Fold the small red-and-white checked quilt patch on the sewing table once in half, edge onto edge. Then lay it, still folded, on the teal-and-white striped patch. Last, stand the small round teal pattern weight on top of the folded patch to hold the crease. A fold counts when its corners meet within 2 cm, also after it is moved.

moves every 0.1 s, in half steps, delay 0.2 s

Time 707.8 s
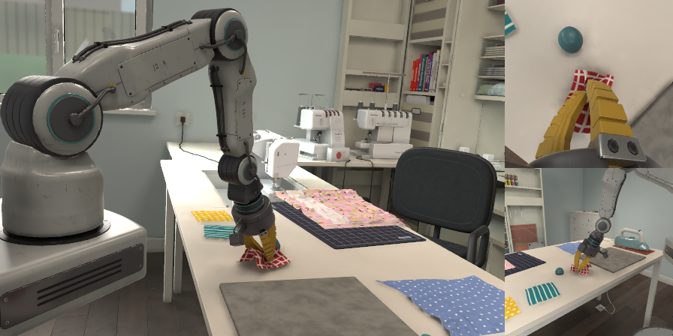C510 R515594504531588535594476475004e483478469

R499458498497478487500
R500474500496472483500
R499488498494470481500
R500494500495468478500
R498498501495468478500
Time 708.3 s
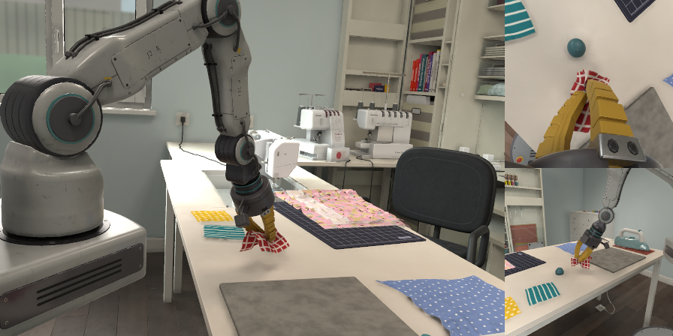C510 R514584504534586539594466492004e480469465

R497500500495470478500
R499500498495472478500
R499500498493472477500
R499500498493472477500
R499500498493472477500
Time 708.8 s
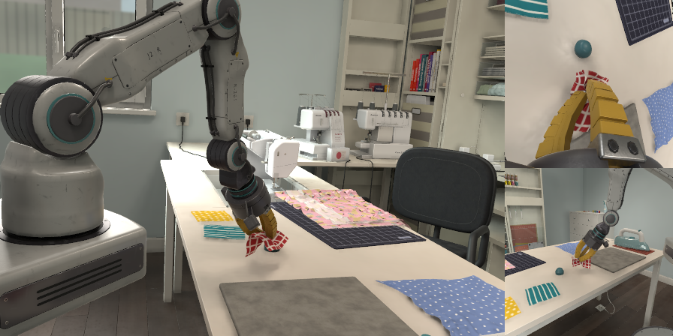C510 R514583504540580545583448520004e480469466

R499500498492472475500
R497500500492472475500
R497500500491474477500
R500500500492476478500
R499500498493480480500
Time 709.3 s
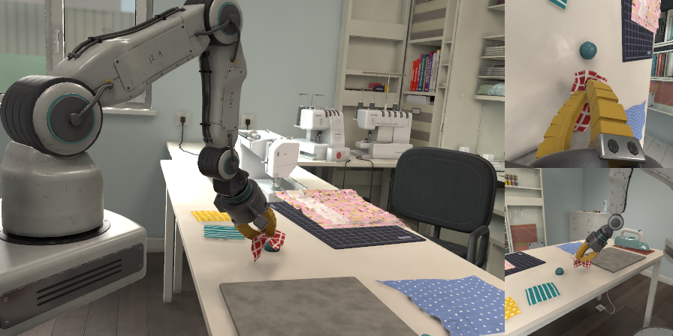C510 R513583504544574551561434544004e481472467

R499500498497488487500
R500500500499496496500
hold
hold
R502498499500500500500
hold
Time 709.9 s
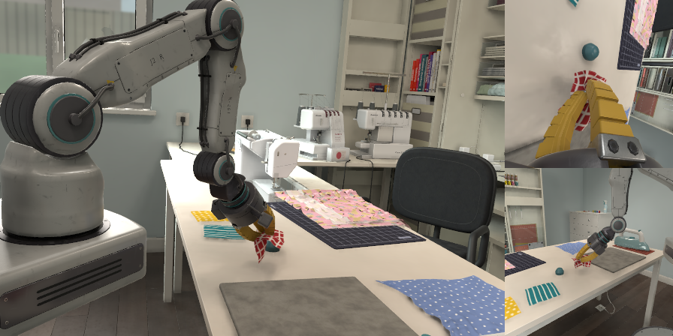C510 R513583504547571553547429553004e481474468

R499504498
R494516500
R489526499501500502500
R479530500501498502500
R470530499503498503500
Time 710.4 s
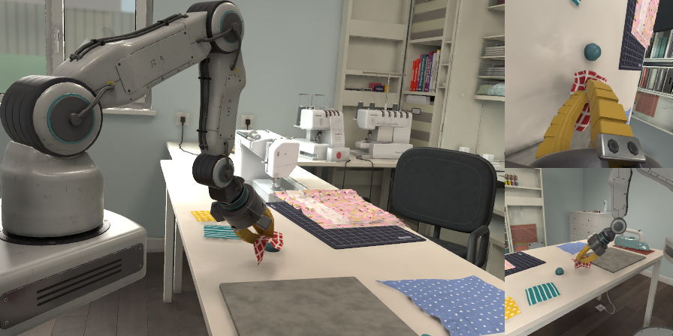C510 R512585504546571553547429553004e482475469

R465524498503498503500
R461520497504498505500
R459516498504498505500
R462516498504498505500
R465514498503498503500
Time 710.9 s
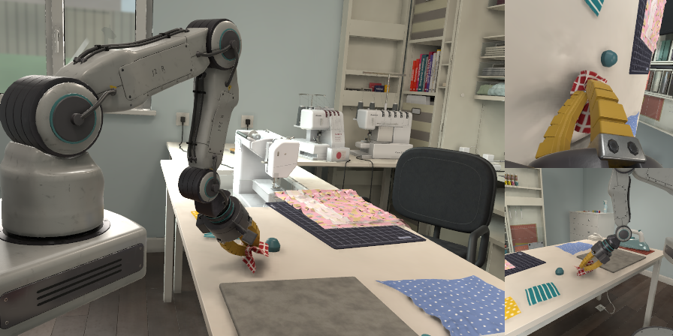C510 R503592504543571556548429552004e481482474

R466514500503498503500
R469512500503498503500
R476508499501498504500
R486504499
hold
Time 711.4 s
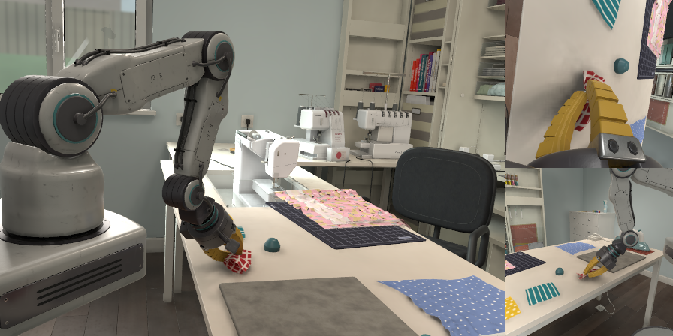C510 R494596503540571558549430551004e478487478

hold
hold
R500496500500500500509
R500492500502500499521
R497490500
R497490500500500500500
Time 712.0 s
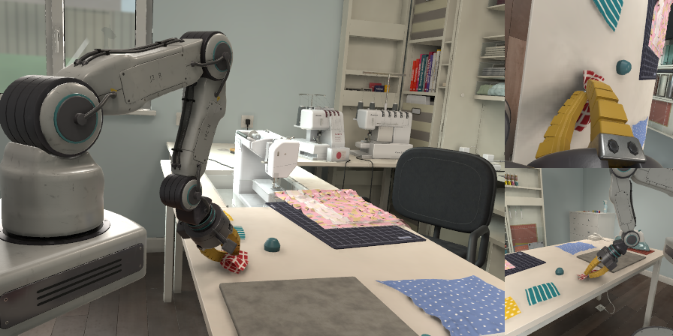C510 R493595503539571559550430551004e477487479

R499492498
R500494500498500501500
R500490500495502507500
R497484500490506513500
R496482498487508519500
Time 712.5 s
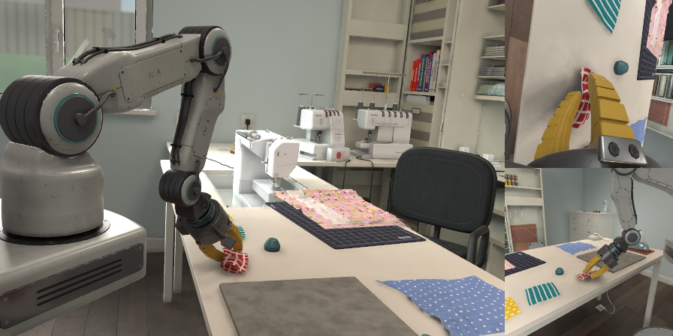C510 R493593503539572558550431552026e476485478

R495480497483508520500
R495480497484508519500
R496482498486506514500
R497490500491504511500
hold
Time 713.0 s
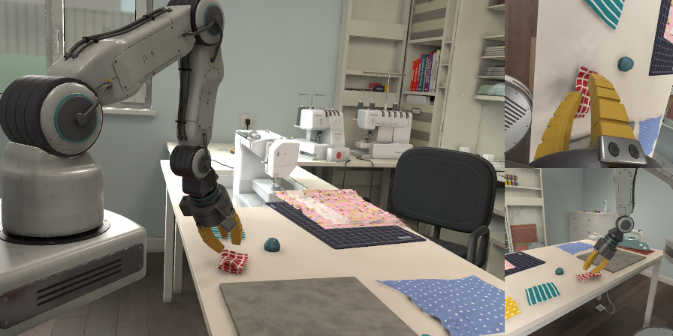C510 R491588503530584546564447556026e472472474

hold
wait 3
R503502500
hold
hold
hold
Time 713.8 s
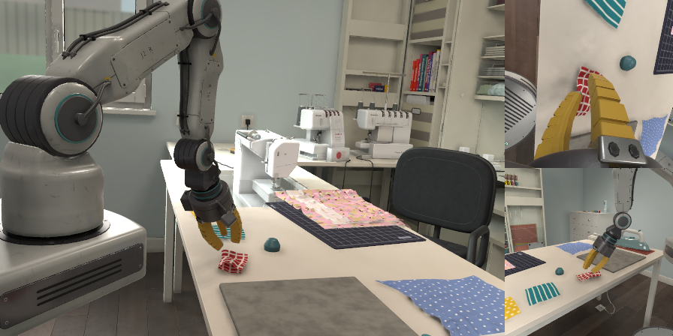C510 R491587503528586543566450556026e471469472

R502504506492502506500
R505510512485506516500
R507512518480510520500
R507512518477512522500
R507512518476512521500
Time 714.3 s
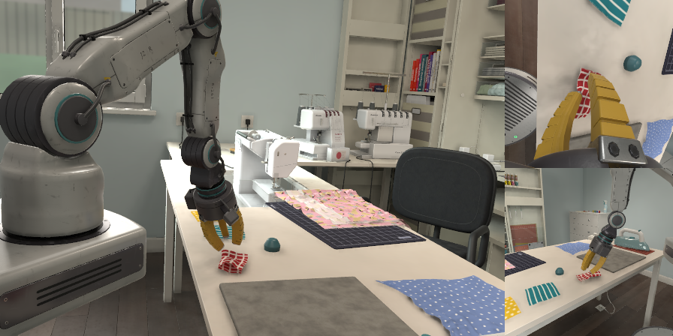C510 R492589505523591536571459558026e471469472

R507512518476512521497
R507514518474512519500
R507514518474512519496
R506518513476510518500
R505520512480508514500
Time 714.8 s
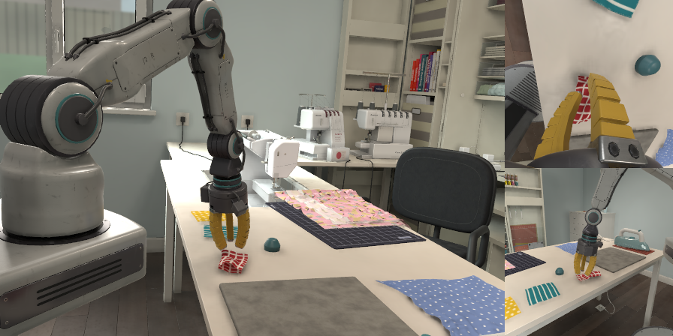C510 R494593510508599512582487555026e472473475

R502522506488506508500
R501524502
R500524497
R502520499
R502512499
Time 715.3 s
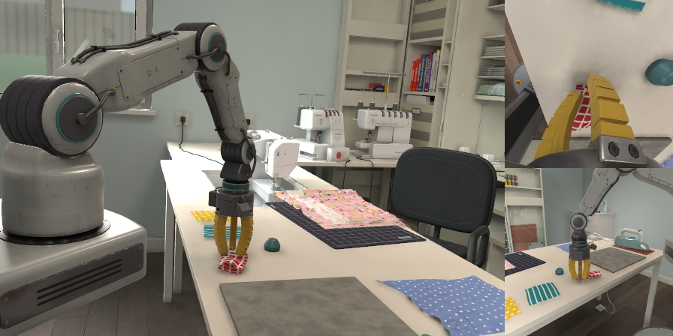C510 R494598512500600499586501551023e474483479

R499508498500500500490
R499508498
hold
hold
hold
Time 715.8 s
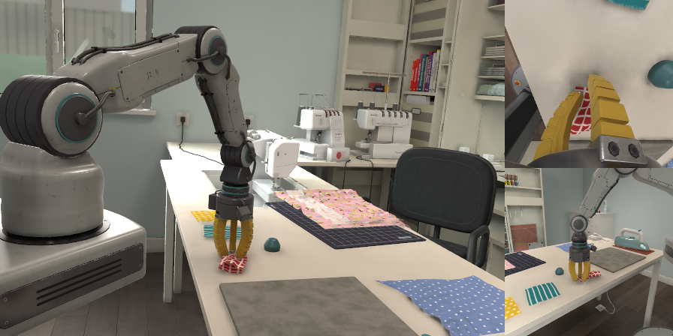C510 R494600512500600500586500551022e474485480

R502508499
hold
hold
R499508498500500500497
hold
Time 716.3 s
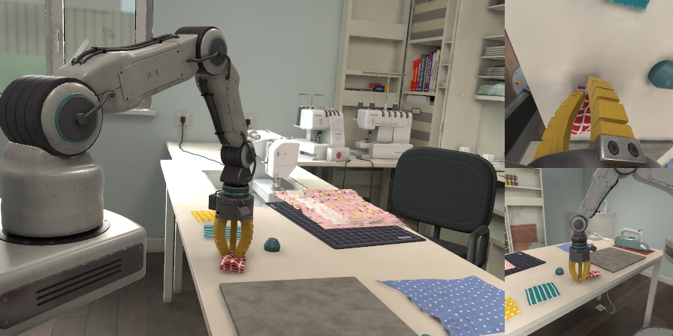C510 R495600512500600500586500551014e474485480

hold
hold
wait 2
R500506500500500500492
R500508500
hold
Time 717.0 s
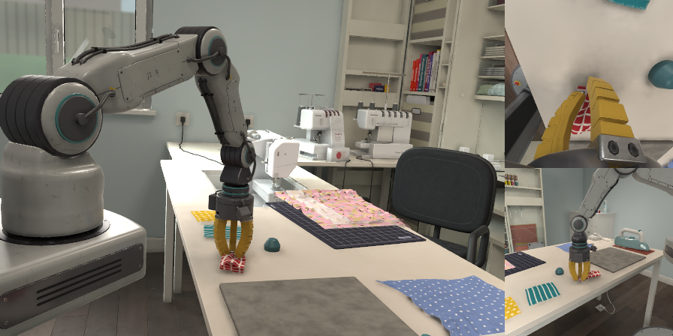C510 R494600512500600500586500551014e474485480

R500506497
hold
hold
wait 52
R500502497500498500505
R500496497500498500504
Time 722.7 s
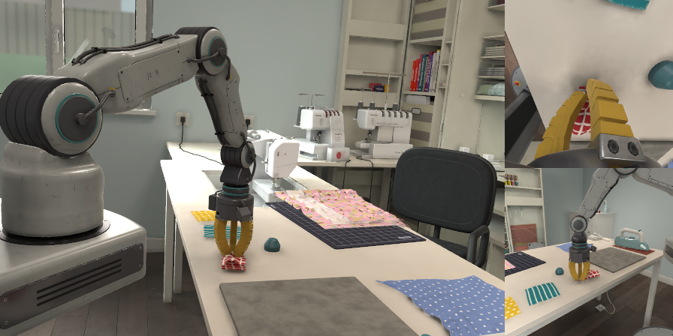C510 R495600513500600500586500551006e474485480

R500494497500500500500
R499492498500500500506
R500492500
R500492500500500500504
R502484499
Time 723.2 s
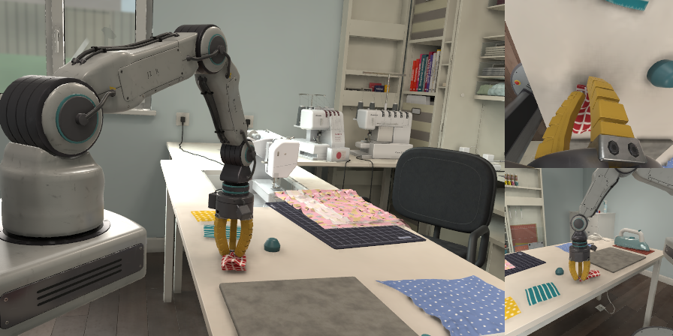C510 R494599512500600500586500551015e474484479

R500474497500500500506
R504468492500494500500
R507468484500486500500
R511478475500478500500
R513490468500472500500
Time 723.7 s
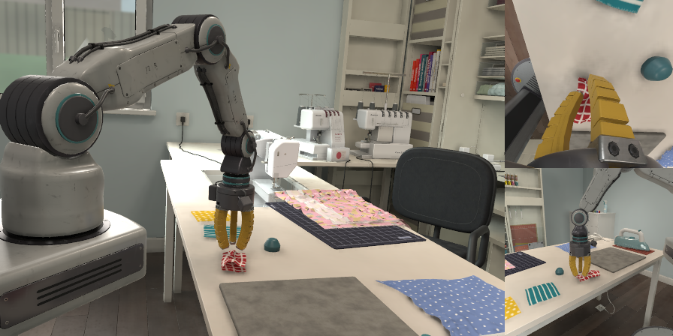C510 R495593511500600500584500554022e473480478

R516498466500468500500
R516498466500468500500
R513498468500472500500
R509498474500478500500
R507500484500486500500
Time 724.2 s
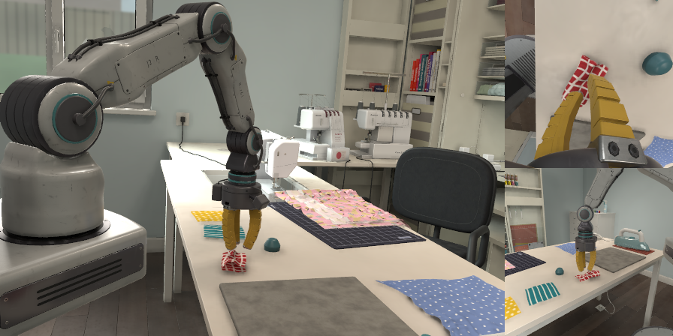C510 R498591503500600500567500574022e476475473

hold
hold
hold
R503514495500490500500
R505528490500480500500
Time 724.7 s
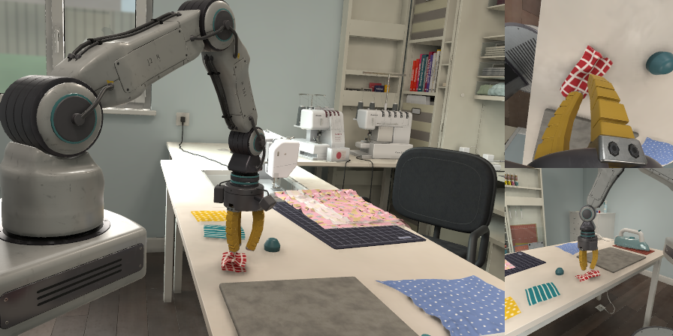C510 R499591500500600500560500580022e478474471

R505534490500482500500
R503530495500490500500
R500528497
R500524500500500500491
R500516500
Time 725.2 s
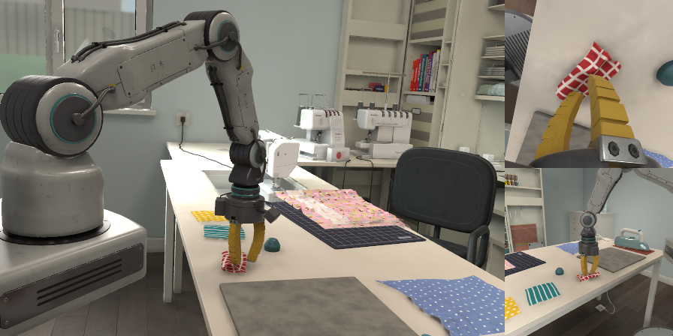C510 R500598499500600500550500587022e480479473

hold
hold
R502506499500500500492
hold
R502506499
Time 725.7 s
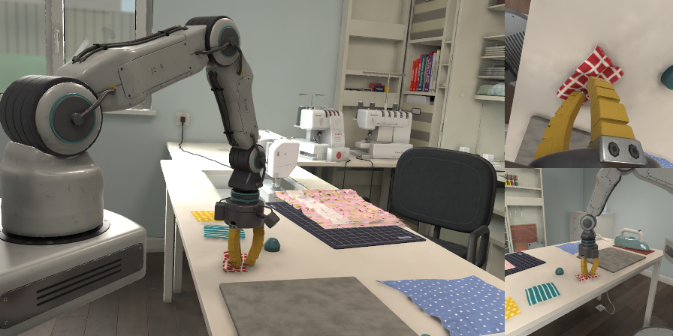C510 R500600499500600500550500586013e480481474

R502506499500500500497
hold
hold
hold
hold
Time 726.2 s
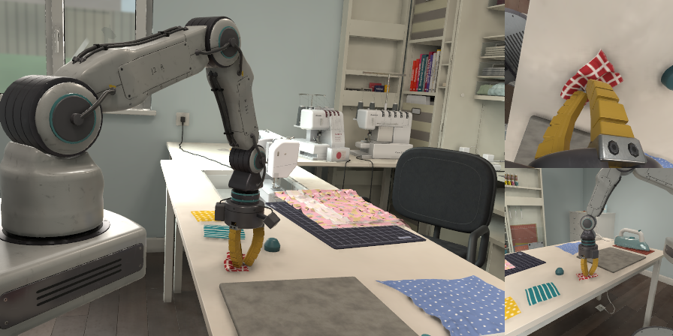C510 R500600499500600500550500587004e480481474

hold
R499506498500500500490
hold
hold
hold
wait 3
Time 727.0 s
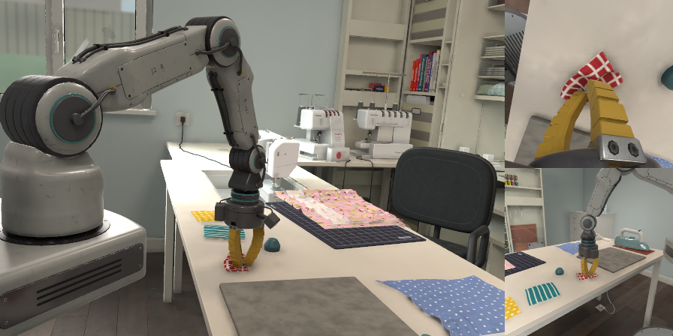C510 R500600499500600500550500587004e480481474

hold
hold
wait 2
R500492497
R500478497
R500460500
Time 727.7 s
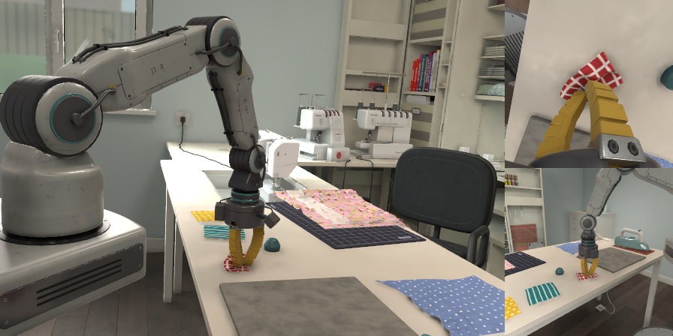C510 R500600499500600500550500587002e480481473

R498450501500502500500
R498444507500506500500
R497446515500512500500
R497456518500514500500
R496470517500512500500
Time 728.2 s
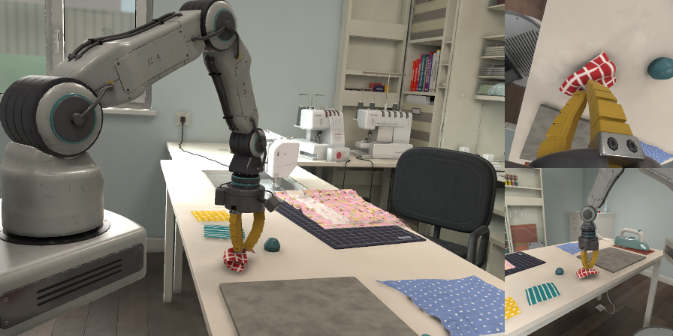C510 R500590500500600500552500586001e478473471

R498484510500508500500
hold
hold
hold
hold
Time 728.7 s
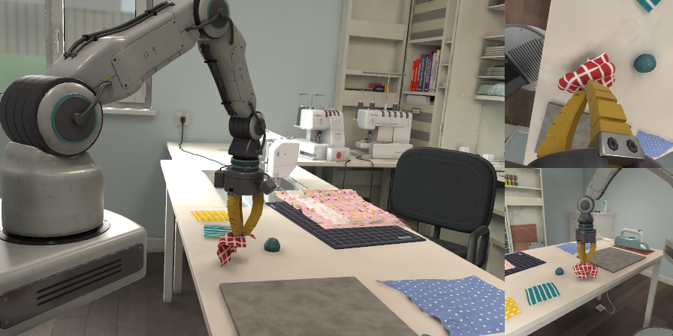C510 R499582503500600500559500581001e475469470

hold
hold
hold
hold
hold
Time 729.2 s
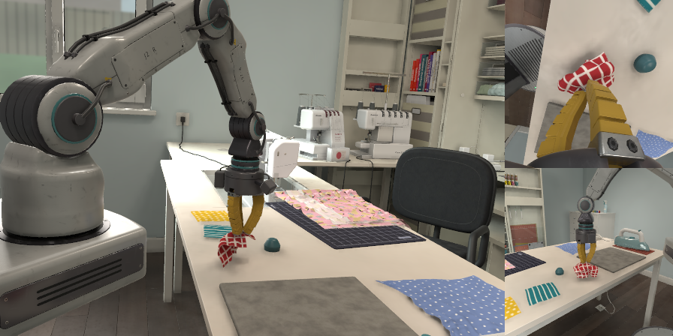C510 R499582503500600500559500581001e475469470

R498500501500502500500
R493498511500512500500
R490496522500524500500
R488496529500530500500
R485496531500534500500
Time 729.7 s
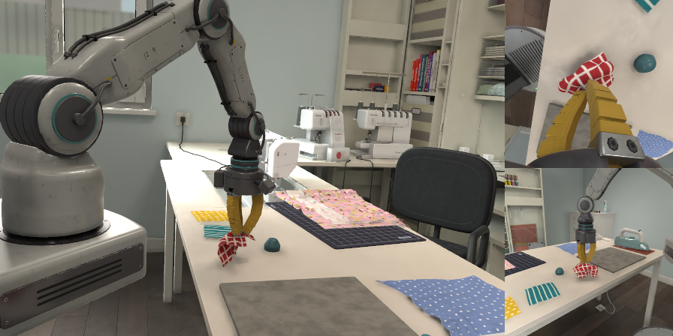C510 R499582504500600500562500578001e475469470

R483494533500536500500
R485494531500536500500
R485494531500536500500
R486496533500536500500
R483496533500536500500
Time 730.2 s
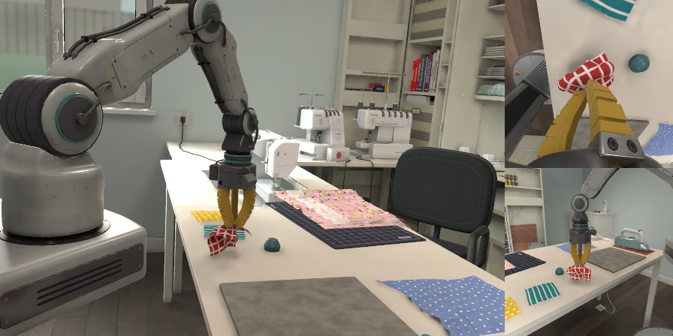C510 R494581512500600500583500556001e471471474

R485496531500536500500
R485494531500536500500
R486494533500536500500
R484494534500536500500
R483496533500536500500
